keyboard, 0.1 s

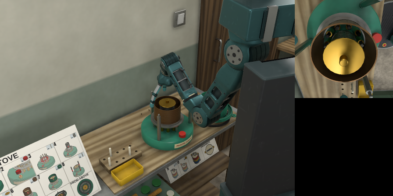R 71 781 1211, 0 100 1, 9 0 -100, 148, tips 0 -90 150, 78 45 150, -78 45 150. Base. Camera 1008, -2 54 84, 100 3 0

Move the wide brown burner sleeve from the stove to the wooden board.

> a1 f1 thumb 0 2 1 index -2 -1 2 middle 2 -1 1
